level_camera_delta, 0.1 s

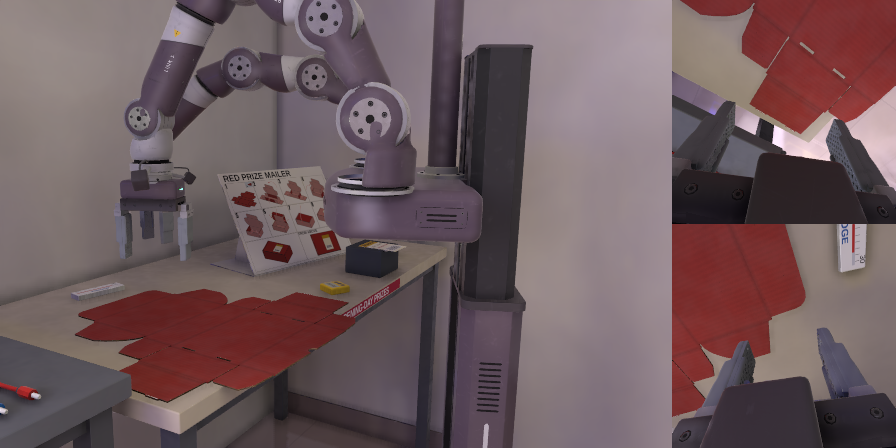R -416 290 1365, 1 100 0, -77 1 64, 65. L -303 236 982, 1 100 -1, 100 -1 -9, 94. Base. Camera 435, 0 18 98, 100 -2 0

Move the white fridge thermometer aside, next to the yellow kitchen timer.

R500500500 L500500500 B544498500
